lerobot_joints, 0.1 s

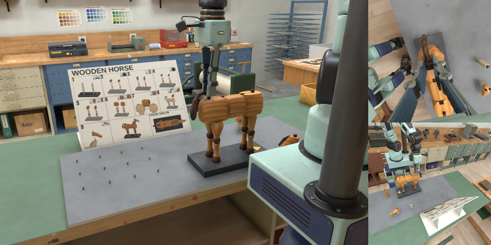R joints 55 13 76 120 -12 57 117, 387 99 258, 0 4 -100, 100 0 0, 15. Torso joints 430. Base. Camera -340 495 479, 85 -37 -37, -41 -91 -2
{"j1.pos": 54.8, "j2.pos": 12.7, "j3.pos": 75.7, "j4.pos": 119.6, "j5.pos": -12.2, "j6.pos": 57.3, "j7.pos": 117.1, "grip.pos": 11, "t1.pos": 430.1, "forward.pos": 0.0, "left.pos": 0.0, "turn_left.pos": 0.0}

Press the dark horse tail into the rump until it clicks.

{"j1.pos": 54.6, "j2.pos": 12.8, "j3.pos": 75.4, "j4.pos": 119.9, "j5.pos": -12.5, "j6.pos": 56.7, "j7.pos": 117.2, "grip.pos": 5, "t1.pos": 430.1, "forward.pos": 0.1, "left.pos": 0.0, "turn_left.pos": 0.0}
